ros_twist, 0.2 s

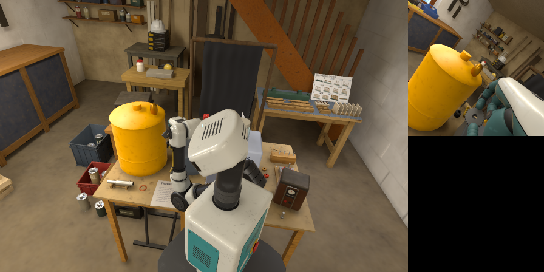R 446 -283 431, 38 -18 -91, 82 -38 42, 14, tips 17 26 107, 18 65 108, 6 45 65, -10 42 57, -21 41 52. Base. Camera -158 348 1038, 46 -68 -57, -80 -59 5

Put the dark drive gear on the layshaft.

twist: {linear: {x: -0.007, y: -0.003, z: 0.002}, angular: {x: 0.00, y: 0.00, z: 0.00}}
gripper: {position: 0.000}
thumb: {thumb_x: 0.000, thumb_y: 0.000, thumb_z: 0.000}
index: {index_x: 0.000, index_y: 0.000, index_z: 0.000}
middle: {middle_x: 0.000, middle_y: 0.000, middle_z: 0.000}
ring: {ring_x: 0.000, ring_y: 0.000, ring_z: 0.000}
little: {little_x: 0.000, little_y: 0.000, little_z: 0.000}
cmd_vel: {linear: {x: -0.122, y: -0.008}, angular: {z: 0.13}}
